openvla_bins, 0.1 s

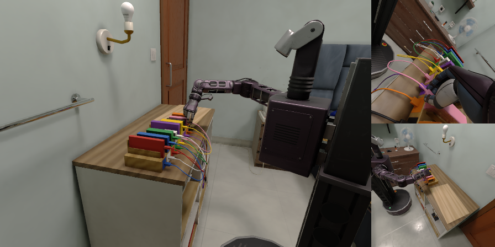R 26 -9 1028, -16 92 36, -32 29 -90, 8, tips 14 26 104, 19 47 105, 5 46 104, -8 36 47, -18 35 43. Base. Camera 1214, 3 -94 -34

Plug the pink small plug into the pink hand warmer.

128 127 129 128 128 128 0 128 128 128 128 128 128 128 128 128 128 128 128 128 128 128 128 128 128
